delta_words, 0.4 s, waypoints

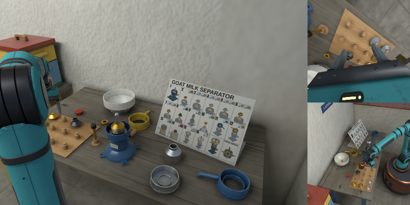R -482 556 864, 1 100 0, -93 1 -36, 74. Camera 724, 0 50 87, 100 0 0

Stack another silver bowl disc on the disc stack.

R left 96 down 82 away 20 tipaway 0
